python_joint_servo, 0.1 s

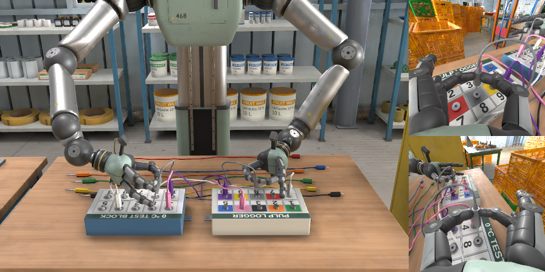R joints 44 39 -69 65 -31 42 120, 599 -91 147, 19 94 -27, 98 -19 0, 7, tips 0 -14 129, 23 78 145, 0 10 131, -23 77 145. L joints 38 50 -110 91 54 -2 146, 538 171 110, 84 -51 -18, -53 -85 -4, 7, tips 0 14 130, 23 -79 144, 0 -10 131, -23 -79 145. Torso joints 881. Base. Camera 1563 67 671, -92 -3 -38, -3 100 -2
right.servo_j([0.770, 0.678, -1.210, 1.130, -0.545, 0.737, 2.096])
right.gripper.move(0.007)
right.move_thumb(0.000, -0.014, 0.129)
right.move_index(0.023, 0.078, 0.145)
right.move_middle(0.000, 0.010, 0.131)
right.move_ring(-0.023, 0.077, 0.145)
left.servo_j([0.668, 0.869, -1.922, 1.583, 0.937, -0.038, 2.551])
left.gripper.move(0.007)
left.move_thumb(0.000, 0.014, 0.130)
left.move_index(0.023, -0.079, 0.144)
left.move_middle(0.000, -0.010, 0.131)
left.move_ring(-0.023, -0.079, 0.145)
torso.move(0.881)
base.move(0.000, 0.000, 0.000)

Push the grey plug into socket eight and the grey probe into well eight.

right.servo_j([0.765, 0.681, -1.212, 1.125, -0.544, 0.744, 2.090])
right.gripper.move(0.000)
right.move_thumb(0.000, -0.003, 0.122)
right.move_index(0.023, 0.077, 0.146)
right.move_middle(0.000, -0.009, 0.117)
left.servo_j([0.656, 0.868, -1.922, 1.576, 0.947, -0.030, 2.549])
left.gripper.move(0.000)
left.move_thumb(0.000, -0.009, 0.111)
left.move_index(0.023, -0.079, 0.145)
left.move_middle(0.000, 0.024, 0.099)
